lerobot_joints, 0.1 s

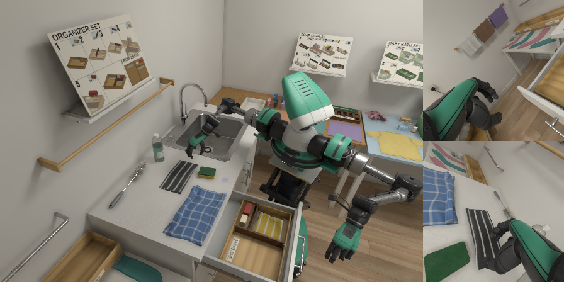R joints 100 98 -77 127 67 -77 52, 443 -411 266, 5 -2 -100, 92 -38 5, 44, tips 15 17 124, 24 76 126, 7 77 126, -10 40 66, -21 40 59. L joints 83 88 -61 112 74 -60 28, 529 386 283, 17 0 -98, -98 1 -17, 29, tips 15 -25 124, 24 -69 125, 6 -70 125, -10 -40 66, -21 -39 60. Torso joints 228. Base. Camera 1203 375 1164, -60 -53 -59, -67 75 1
{"right_j1.pos": 100.2, "right_j2.pos": 98.0, "right_j3.pos": -77.3, "right_j4.pos": 126.7, "right_j5.pos": 67.4, "right_j6.pos": -76.8, "right_j7.pos": 52.3, "right_grip.pos": 46, "right_thumb_x.pos": 14.6, "right_thumb_y.pos": 17.4, "right_thumb_z.pos": 124.3, "right_index_x.pos": 23.8, "right_index_y.pos": 76.3, "right_index_z.pos": 125.8, "right_middle_x.pos": 6.5, "right_middle_y.pos": 76.5, "right_middle_z.pos": 125.7, "right_ring_x.pos": -10.3, "right_ring_y.pos": 39.8, "right_ring_z.pos": 65.9, "right_little_x.pos": -21.3, "right_little_y.pos": 39.6, "right_little_z.pos": 58.8, "left_j1.pos": 82.8, "left_j2.pos": 87.6, "left_j3.pos": -60.9, "left_j4.pos": 112.5, "left_j5.pos": 74.1, "left_j6.pos": -60.3, "left_j7.pos": 28.0, "left_grip.pos": 31, "left_thumb_x.pos": 14.6, "left_thumb_y.pos": -24.9, "left_thumb_z.pos": 124.4, "left_index_x.pos": 23.6, "left_index_y.pos": -69.0, "left_index_z.pos": 125.3, "left_middle_x.pos": 6.0, "left_middle_y.pos": -69.5, "left_middle_z.pos": 125.4, "left_ring_x.pos": -9.6, "left_ring_y.pos": -39.7, "left_ring_z.pos": 66.1, "left_little_x.pos": -20.9, "left_little_y.pos": -38.7, "left_little_z.pos": 59.5, "t1.pos": 228.4, "forward.pos": 0.0, "left.pos": 0.0, "turn_left.pos": 0.0}

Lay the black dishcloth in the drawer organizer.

{"right_j1.pos": 99.2, "right_j2.pos": 96.8, "right_j3.pos": -77.9, "right_j4.pos": 120.8, "right_j5.pos": 72.2, "right_j6.pos": -70.0, "right_j7.pos": 40.1, "right_grip.pos": 46, "right_thumb_x.pos": 14.7, "right_thumb_y.pos": 17.2, "right_thumb_z.pos": 124.3, "right_index_x.pos": 23.8, "right_index_y.pos": 76.3, "right_index_z.pos": 125.8, "right_middle_x.pos": 6.5, "right_middle_y.pos": 76.6, "right_middle_z.pos": 125.6, "right_ring_x.pos": -10.4, "right_ring_y.pos": 40.6, "right_ring_z.pos": 65.4, "right_little_x.pos": -21.6, "right_little_y.pos": 39.6, "right_little_z.pos": 58.6, "left_j1.pos": 82.8, "left_j2.pos": 87.6, "left_j3.pos": -60.9, "left_j4.pos": 112.5, "left_j5.pos": 74.1, "left_j6.pos": -60.4, "left_j7.pos": 28.0, "left_grip.pos": 31, "left_thumb_x.pos": 14.8, "left_thumb_y.pos": -25.4, "left_thumb_z.pos": 124.4, "left_index_x.pos": 23.5, "left_index_y.pos": -68.3, "left_index_z.pos": 125.3, "left_middle_x.pos": 6.0, "left_middle_y.pos": -69.6, "left_middle_z.pos": 125.3, "left_ring_x.pos": -9.7, "left_ring_y.pos": -39.8, "left_ring_z.pos": 65.6, "left_little_x.pos": -20.7, "left_little_y.pos": -38.7, "left_little_z.pos": 59.6, "t1.pos": 228.4, "forward.pos": 0.0, "left.pos": 0.0, "turn_left.pos": 0.0}
